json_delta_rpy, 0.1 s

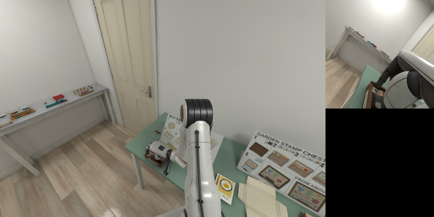R 573 66 41, 42 32 -85, 68 51 52, 8, tips 22 44 175, 23 85 176, 9 61 99, -14 57 89, -30 57 80. Base. Camera 26 130 845, 78 -24 -57, -29 -96 0

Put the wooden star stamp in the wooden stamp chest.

{"arm": {"position": {"x": 3.2, "y": 2.4, "z": 0.0}, "grip": 0.11, "thumb": {"thumb_x": -0.4, "thumb_y": -3.0, "thumb_z": 1.0}, "index": {"index_x": -0.8, "index_y": 5.8, "index_z": 1.4}, "middle": {"middle_x": 0.1, "middle_y": -0.1, "middle_z": 1.7}, "ring": {"ring_x": 0.1, "ring_y": -0.5, "ring_z": 2.0}, "little": {"little_x": -0.3, "little_y": -1.1, "little_z": 2.0}}}
